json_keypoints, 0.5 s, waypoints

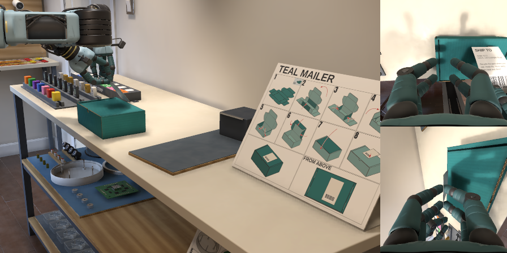R 489 -2 994, 74 -1 -67, -67 1 -74, 0, tips 19 -6 130, 19 5 130, -19 5 130, -19 -7 130. L 531 115 974, 0 -7 -100, -2 -100 7, 23, tips 19 20 131, 19 -19 131, -19 -20 131, -19 19 131. Base. Camera -106 -1449 1275, 52 81 -28, 84 -54 -1
{"right": {"points": [399.4, -0.3, 1073.8, 495.4, -2.2, 1001.1, 482.1, -1.9, 986.2], "thumb": [18.7, -6.2, 130.4], "index": [18.6, 5.2, 130.4], "middle": [-18.6, 4.8, 130.0], "ring": [-18.6, -7.0, 130.3]}, "left": {"points": [530.9, 123.6, 1094.1, 530.0, 93.8, 975.9, 531.0, 136.7, 972.9], "thumb": [18.7, 19.8, 131.3], "index": [18.6, -19.4, 130.8], "middle": [-18.6, -20.1, 130.8], "ring": [-18.6, 19.4, 130.6]}, "base": [0.0, 0.0, 0.000]}

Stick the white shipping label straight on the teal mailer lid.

{"right": {"points": [383.9, -2.6, 1034.3, 480.4, -4.1, 962.2, 467.1, -4.0, 947.2], "thumb": [18.7, 2.7, 126.5], "index": [18.6, -7.1, 123.8], "middle": [-18.6, -5.2, 125.0], "ring": [-18.6, 5.1, 123.8]}, "left": {"points": [546.0, 46.6, 1082.4, 545.8, 24.4, 962.6, 546.8, 67.1, 962.3], "thumb": [18.7, 19.7, 131.3], "index": [18.6, -19.7, 130.9], "middle": [-18.6, -19.6, 130.9], "ring": [-18.6, 19.7, 130.7]}, "base": [-0.1, 0.2, 0.000]}
